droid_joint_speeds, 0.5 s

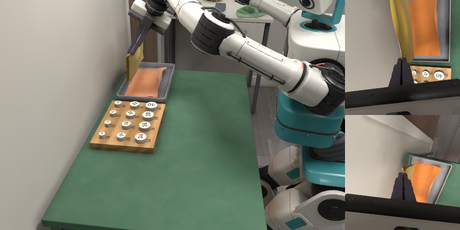R joints 108 27 -87 63 -90 78 -64, 684 -164 1035, 48 16 -86, -85 -14 -50, 2. L joints 114 8 -96 62 -92 82 -27, 648 38 1035, 50 1 -87, -86 -15 -50, 2. Torso joints 254. Base. Camera 205 1014 1468, 24 -80 -55, -96 -29 0

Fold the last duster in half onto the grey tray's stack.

[-0.04, -0.04, 0.00, -0.08, 0.00, -0.03, -0.06, 1.00, -0.03, -0.01, -0.02, -0.04, -0.03, -0.04, 0.00, 0.98, 0.000, 0.000, 0.000, 0.000]
